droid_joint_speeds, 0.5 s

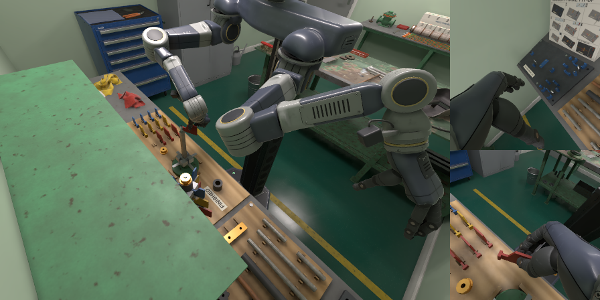R joints -4 83 -110 85 102 -101 -114, 323 -49 166, 28 -26 -92, -84 -53 -11, 0, tips 15 38 124, 24 53 126, 7 54 125, -11 43 56, -22 42 51. L joints 28 87 57 105 -72 -93 -35, 179 620 422, 0 0 -100, 2 -100 0, 96, tips 15 12 123, 21 -106 124, 4 -106 125, -13 -107 122, -28 -104 102. Torso joints 729. Base. Camera 584 617 791, -38 -56 -74, -86 50 7

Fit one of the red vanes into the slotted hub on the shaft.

[-0.48, 0.03, -0.24, 0.13, -0.50, -0.01, -0.79, 1.00, 0.000, 0.000, 0.000, 0.000, 0.000, 0.000, 0.000, 0.000, 0.000, 0.000, 0.000, 0.000, 0.000, 0.000, 0.000, 0.00, -0.01, 0.00, 0.01, 0.00, 0.00, 0.00, 0.00, 0.000, 0.000, 0.000, 0.000, 0.000, 0.000, 0.000, 0.000, 0.000, 0.000, 0.000, 0.000, 0.000, 0.000, 0.000, 0.003, 0.000, 0.000, 0.000]
